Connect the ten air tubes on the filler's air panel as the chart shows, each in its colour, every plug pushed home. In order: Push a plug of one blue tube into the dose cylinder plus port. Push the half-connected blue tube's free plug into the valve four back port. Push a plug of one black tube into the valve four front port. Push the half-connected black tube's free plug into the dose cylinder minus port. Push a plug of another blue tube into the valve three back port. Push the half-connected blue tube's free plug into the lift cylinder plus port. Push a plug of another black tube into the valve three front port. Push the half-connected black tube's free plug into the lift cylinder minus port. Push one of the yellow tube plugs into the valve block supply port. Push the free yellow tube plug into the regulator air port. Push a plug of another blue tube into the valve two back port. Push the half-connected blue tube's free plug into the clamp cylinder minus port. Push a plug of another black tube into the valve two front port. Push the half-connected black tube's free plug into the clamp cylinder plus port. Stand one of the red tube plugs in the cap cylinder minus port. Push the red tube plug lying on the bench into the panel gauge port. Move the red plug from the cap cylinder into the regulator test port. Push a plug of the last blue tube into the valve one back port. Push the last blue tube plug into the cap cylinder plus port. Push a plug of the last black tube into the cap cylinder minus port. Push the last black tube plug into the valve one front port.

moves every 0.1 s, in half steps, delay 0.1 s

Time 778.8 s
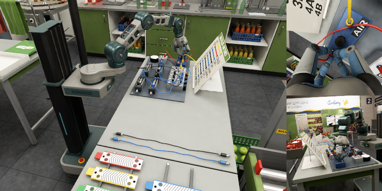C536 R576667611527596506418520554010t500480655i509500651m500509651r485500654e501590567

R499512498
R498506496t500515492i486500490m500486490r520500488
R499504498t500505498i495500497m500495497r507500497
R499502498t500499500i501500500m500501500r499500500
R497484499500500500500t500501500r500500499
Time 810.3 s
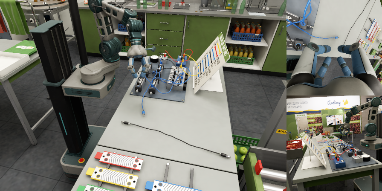C536 R493642479507582444437460433035t500473657i528500658m500527657r473500657e441561557

R492562423475502498500
R491558436479498498500e558504463
R492550449484498498500e550510464
R490540467487498499500e535512467
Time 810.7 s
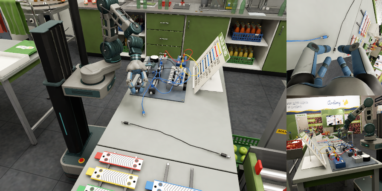C536 R492654463506572431435451443035t500473657i528500658m500527657r473500657e454562548

R496530476491498500500e525508473
R500518485e515504485
Re505502496
hold
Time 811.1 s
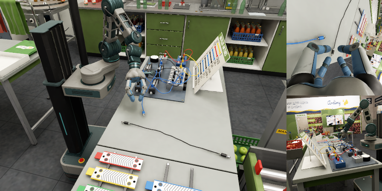C536 R491659458507568427435448445035t500473657i528500658m500527657r473500657e457563544

R501500502
R503502501
R516512497495500498500
R533526492488500499500
